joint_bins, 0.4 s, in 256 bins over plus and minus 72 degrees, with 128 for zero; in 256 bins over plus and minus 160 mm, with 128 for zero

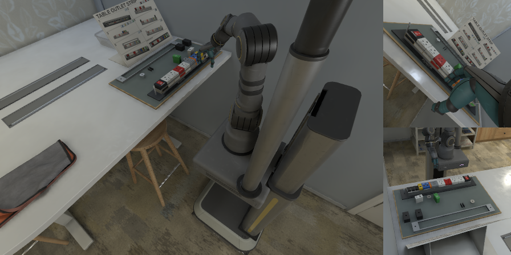R joints 71 -9 22 119 40 51 -69, 368 -205 1108, 0 0 -100, 100 0 0, 56, tips 13 5 105, 18 74 106, 3 74 105. Torso joints 585. Base. Camera -89 470 1607, 42 -48 -77, -80 -60 -6

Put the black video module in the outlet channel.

128 128 128 128 128 128 128 177 128 128 128 128 128 128 128 128 128 128 114 144 128
